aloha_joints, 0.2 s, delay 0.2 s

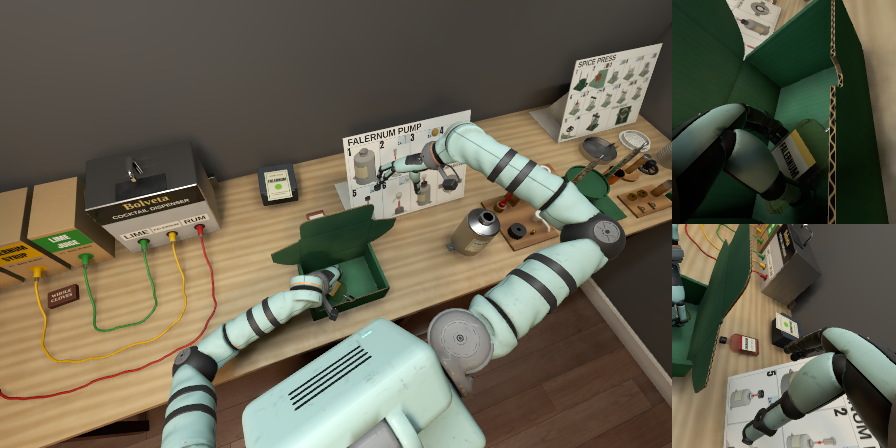R joints 88 109 -77 108 145 -67 -12, 427 -385 1149, 0 1 -100, 73 68 0, 81, tips 13 -10 103, 18 89 104, 3 90 105. L joints 55 9 -64 103 58 -87 56, 347 -153 907, 0 -1 -100, -50 86 -1, 59, tips 12 -3 104, 18 -75 105, 3 -75 105. Torso joints 287. Base. Camera 81 25 1797, 43 -28 -86, -49 -87 5
[0.967, 0.166, -1.115, 1.791, 1.014, -1.516, 0.984, 0.73, 0.012, -0.003, 0.104, 0.018, -0.075, 0.105, 0.003, -0.075, 0.105, 1.536, 1.904, -1.351, 1.876, 2.523, -1.175, -0.203, 1.00, 0.013, -0.010, 0.103, 0.018, 0.089, 0.104, 0.003, 0.090, 0.105, 0.287, 0.000, 0.000, 0.000]

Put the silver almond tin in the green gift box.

[1.071, 0.201, -1.029, 1.932, 1.208, -1.715, 1.128, 0.90, 0.013, 0.004, 0.104, 0.018, -0.081, 0.105, 0.003, -0.082, 0.105, 1.537, 1.903, -1.351, 1.877, 2.522, -1.175, -0.201, 1.00, 0.013, -0.010, 0.103, 0.018, 0.089, 0.104, 0.003, 0.090, 0.105, 0.288, 0.000, 0.000, 0.000]
